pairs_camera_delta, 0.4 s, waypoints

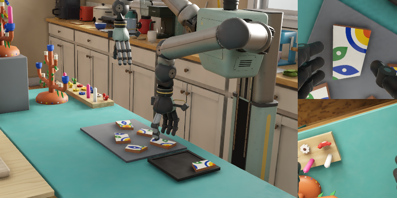R -134 -187 1978, -3 96 27, 36 26 -89, 126, tips 0 -75 145, 23 74 147, 0 74 147, -23 74 147. L 52 127 1580, -4 96 27, -55 20 -81, 62, tips 0 41 145, 23 -39 147, 0 -39 147, -23 -39 147. Base. Camera 599, 3 -96 -27

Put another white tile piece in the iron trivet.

R: position x=+0 y=+0 z=+0 | L: position x=-2 y=+27 z=+5 rotation rx=+0.1 ry=-0.1 rz=+0.3 grip=+1 index index_x=+0 index_y=+0 index_z=+0 middle middle_x=+0 middle_y=+0 middle_z=+0 ring ring_x=+0 ring_y=+0 ring_z=+0 | base forward=+0 left=+0 turn_left=+0.0
